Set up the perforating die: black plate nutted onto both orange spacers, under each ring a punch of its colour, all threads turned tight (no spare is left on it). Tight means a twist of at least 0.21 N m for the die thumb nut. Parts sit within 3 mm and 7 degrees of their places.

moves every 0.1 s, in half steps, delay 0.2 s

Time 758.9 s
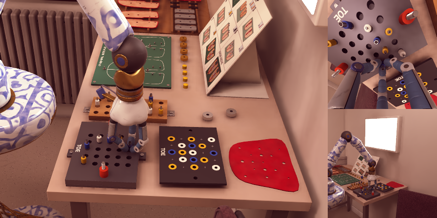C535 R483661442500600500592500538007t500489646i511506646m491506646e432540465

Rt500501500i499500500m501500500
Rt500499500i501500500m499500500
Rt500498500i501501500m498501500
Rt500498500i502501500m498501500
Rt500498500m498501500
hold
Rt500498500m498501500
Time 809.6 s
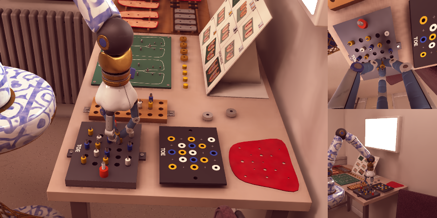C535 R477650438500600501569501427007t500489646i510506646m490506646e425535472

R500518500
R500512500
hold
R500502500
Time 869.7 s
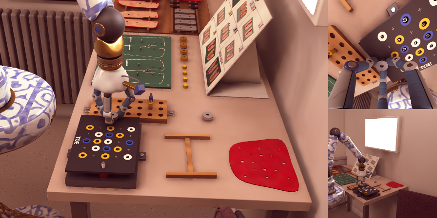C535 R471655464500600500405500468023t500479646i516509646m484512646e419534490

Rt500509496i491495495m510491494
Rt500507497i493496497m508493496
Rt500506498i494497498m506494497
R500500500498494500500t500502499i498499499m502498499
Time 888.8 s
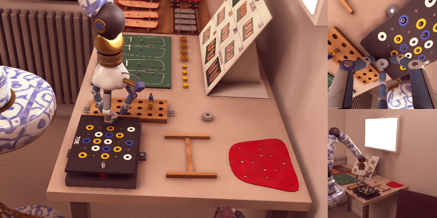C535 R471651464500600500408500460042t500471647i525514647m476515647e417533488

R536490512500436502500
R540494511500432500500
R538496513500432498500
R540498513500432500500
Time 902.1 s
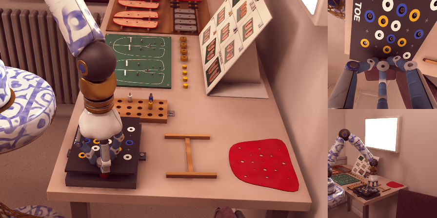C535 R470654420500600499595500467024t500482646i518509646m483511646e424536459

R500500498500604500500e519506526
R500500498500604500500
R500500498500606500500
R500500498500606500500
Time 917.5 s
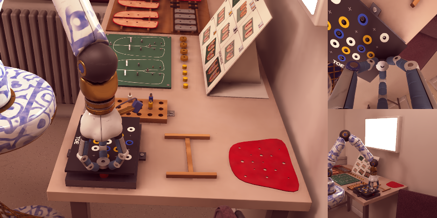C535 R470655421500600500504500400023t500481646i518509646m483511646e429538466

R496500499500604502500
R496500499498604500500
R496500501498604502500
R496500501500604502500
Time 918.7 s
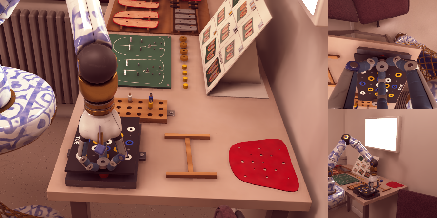C535 R470655420500600500408500539023t500481647i516510646m481510646e441546481

R498500502500494500500t500503499i497499499m504497499
R498500502500484500500t500499500i500501500m499500500
R500500502500464500500t500498500i501501500m499500500
R500502502500440500500t500498500i501501500m498501500
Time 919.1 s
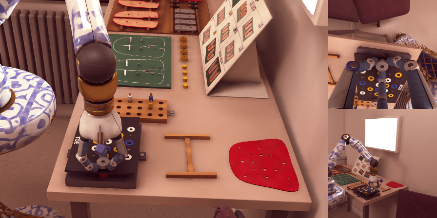C535 R470655420500600500407500537025t500480647i517510646m481510647e440546481

R498500500500414500500t500498500i502501500m498502500
R498500500500396500500t500497500i503501500m497502500
R500500500500386500500i502501500
R500498500500384500500
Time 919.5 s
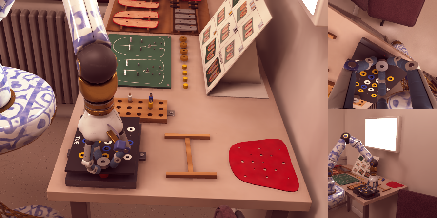C535 R470655420500600500401500487030t500477647i519511646m479511647e438543477

R500498500500384500500
R500500500500386498500t500498500i501500500
R500500500500384498500m500501500
R500498500500384500500i502501501
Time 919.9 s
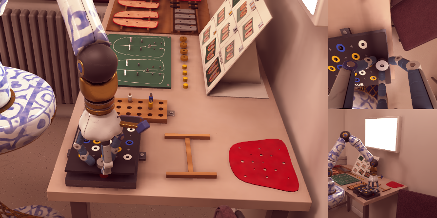C535 R470655420500600500445500416034t500475647i520512646m477512647e433540470

R500498500500384500500
R500500498500386500500
R500500498500386500500t500501500i501500500
R500500500500386500500
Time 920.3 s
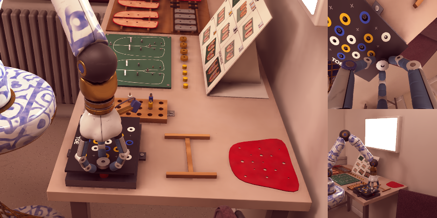C535 R470655420500600500528500404036t500473647i522513647m477513647e428537465

R500498502502384500500
R500498500502384500500
R500500500500386500500
R500500500500384500500
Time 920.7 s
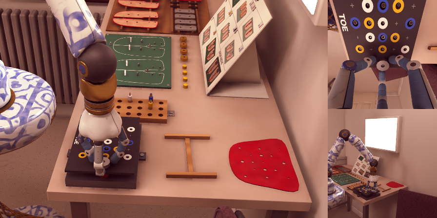C535 R470655420500600500591500459036t500474647i522513647m477513647e425536460

R500500500500384500500
R500500500500384498500
R500500500500386498500
R500498500500384500500
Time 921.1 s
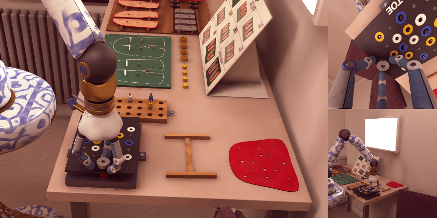C535 R470655420500600500591500542036t500474647i522513647m477513647e422536455

R500498500500384500500
R500500500500384500500e494500487
R500500500500386500500
R500500500500386500500
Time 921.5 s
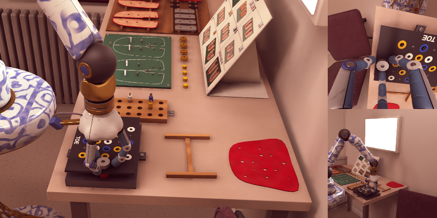C535 R470655420500600500527500596036t500474647i522513647m477513647e419536451

R500500500500384500500
R500500500500392500500
R500500500500432500500
hold
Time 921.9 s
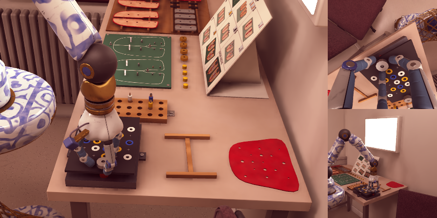C535 R470655420500600500445500584036t500474647i522513647m477513647e418536448

R500500500500496498500
hold
hold
R498498500500504502500t500504500i497499500m503499500
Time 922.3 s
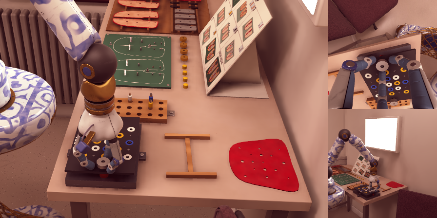C535 R470655420500600500429500571036t500474647i522513647m477513647e417536446

R498498500500510502500t500506500i495498500m505498500
R500500500500522500500t500506500m505497500
R500500500500536500500t500501500i495497500m505497500
R500500500500556500500t500500499i495497500m500499500
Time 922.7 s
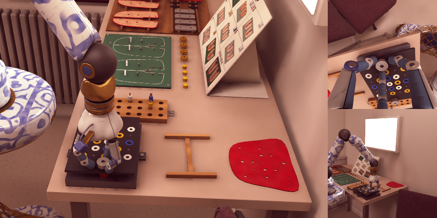C535 R470655420500600500433500574029t500478647i520512647m480512647e417536446

R500500500500576500500i495497500
R500500500500590500500t500505498i496498498m505497498
R502500500500598500500t500509497i491496495m511493495
R502500500500602500500t500513495i486494492m516490492
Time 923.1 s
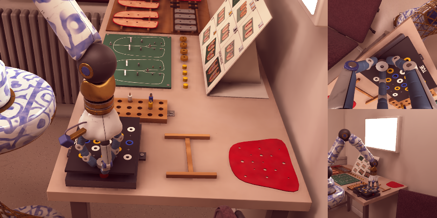C535 R470655420500600500474500597026t500478647i517508648m481512647e418536448

R502500500500604500500i485494492
R500500500500604500500i484494492
R502500500500604500500m514489492
R502500498500604500500
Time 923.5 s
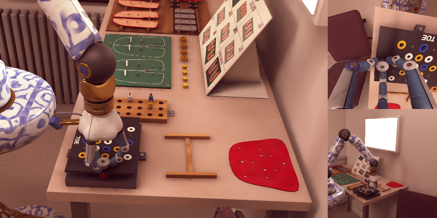C535 R470655420500600500548500588023t500482646i517507646m483512647e420536451

R502498498500604500500i485495493
R502498498500604500500
R500500498500604500500
R500500498500604500500
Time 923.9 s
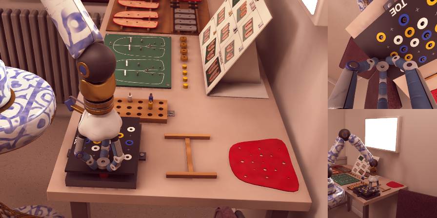C535 R470655421500600500595500530023t500482646i518507646m483512647e422536455

R499500496500604502500
R499500496500604502500i484496493
R499500496500604500500e517504524
R498500496500604500500
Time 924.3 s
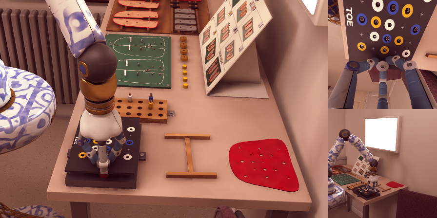C535 R470655421500600500589500455023t500482646i518507646m483512647e425536459

R498500496500604500500
R498500496500604500500
R498500496500604502500
R498500498500604502500i484497493m513489493
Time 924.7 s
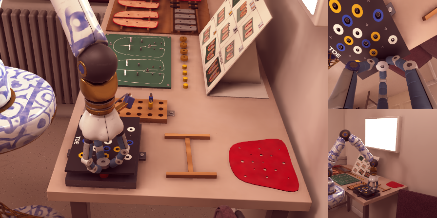C535 R470655421500600500532500405023t500481646i518507647m483511647e428537463

R496500499498604500500
R496500499500606500500
R496500499500604502500
R496500499500604502500
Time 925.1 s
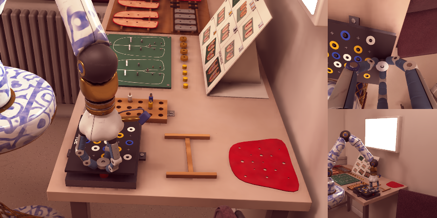C535 R470655420500600500457500410023t500481646i517508646m483511647e431539468

R496500501500604502500
R496500501500604502500
R496500501500604502500e527522535
R496500501500604500500
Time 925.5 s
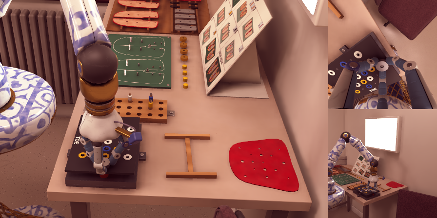C535 R470655420500600500406500466023t500481646i517508646m482511647e435541473

R498500500500598500500
R498500500500562502500t501511495i485497493m515491492
R498500502500522502500
hold
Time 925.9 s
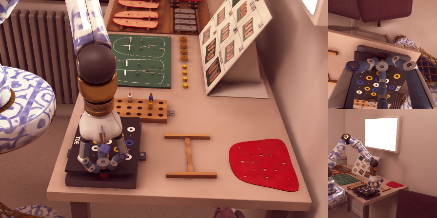C535 R470655420500600500407500536023t500481646i517508646m482511647e440546480

hold
R498500502500494500500t500506498i492498497m508495497
R498500502500484500500t500501500i499500500m500500501
R498500502500464500500t500499500i501500500m499501500
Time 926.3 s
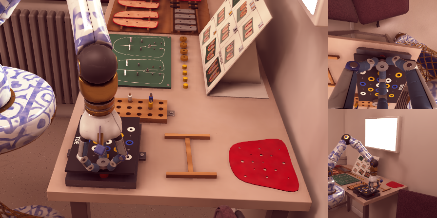C535 R470655420500600500408500539023t500481646i517508646m482511647e441546481

R498502502500440500500t500499500i501501500m499501500
R498502502500412500500t500498499i502501499m499502499
R500500500500392500500t500498499i502501500m498503500
R500500500500384500500t500496499i505503500m496504500
